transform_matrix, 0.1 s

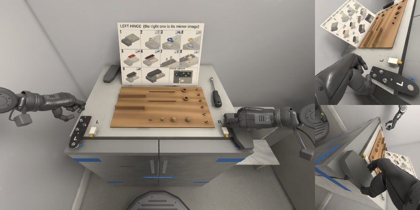R 414 -328 17, 52 -1 -85, 2 100 0, 52, tips 13 14 124, 22 80 125, 6 81 125, -10 43 56, -22 41 51. L 436 334 43, 8 -7 -99, -74 66 -10, 6, tips 17 -32 107, 18 -63 108, 6 -43 74, -10 -40 66, -21 -39 60. Base. Head 0 43. Camera 123 1 469, 66 0 -75, 0 -100 0
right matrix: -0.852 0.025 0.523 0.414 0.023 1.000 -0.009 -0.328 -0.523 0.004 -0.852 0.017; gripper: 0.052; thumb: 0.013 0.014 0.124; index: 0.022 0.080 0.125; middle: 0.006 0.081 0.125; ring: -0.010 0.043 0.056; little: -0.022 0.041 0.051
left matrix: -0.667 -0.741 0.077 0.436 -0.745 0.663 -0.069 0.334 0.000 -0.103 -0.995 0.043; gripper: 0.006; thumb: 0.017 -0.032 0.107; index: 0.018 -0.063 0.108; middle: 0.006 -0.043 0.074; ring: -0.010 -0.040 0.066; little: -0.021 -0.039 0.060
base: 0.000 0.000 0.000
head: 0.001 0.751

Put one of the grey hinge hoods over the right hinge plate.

right matrix: -0.859 0.023 0.512 0.413 0.014 1.000 -0.021 -0.328 -0.512 -0.011 -0.859 0.002; gripper: 0.037; thumb: 0.018 0.050 0.114; index: 0.022 0.062 0.122; middle: 0.006 0.063 0.121; ring: -0.010 0.042 0.056; little: -0.021 0.041 0.052
left matrix: -0.666 -0.743 0.075 0.437 -0.746 0.662 -0.068 0.334 0.001 -0.101 -0.995 0.043; index: 0.018 -0.062 0.108; ring: -0.010 -0.040 0.065
